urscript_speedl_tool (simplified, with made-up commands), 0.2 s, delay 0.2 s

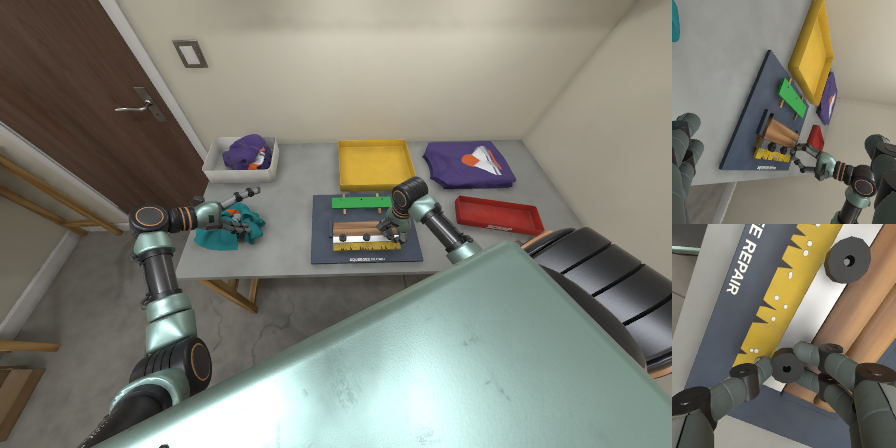R 196 694 387, 0 100 0, -53 0 85, 15, tips 0 -16 144, 12 15 146, -12 16 146. L -256 545 389, 70 50 51, 41 -86 30, 126, tips 0 75 145, 12 -74 147, -12 -74 147. Base. Camera 1554, 0 85 53, 100 0 0

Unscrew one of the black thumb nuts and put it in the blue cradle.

right: speedl(in_tool([-0.004, -0.001, 0.000, 0.00, 0.01, -2.14]), a=5)
right: rq_move(254)
right: set_thumb([0.000, 0.000, 0.000])
right: set_index([0.000, 0.000, 0.000])
right: set_middle([0.000, 0.000, 0.000])
left: speedl(in_tool([0.000, 0.000, 0.000, 0.00, 0.00, 0.00]), a=5)
left: rq_move(0)
left: set_thumb([0.000, 0.000, 0.000])
left: set_index([0.000, 0.000, 0.000])
left: set_middle([0.000, 0.000, 0.000])
set_base([0.000, 0.000, 0.00])
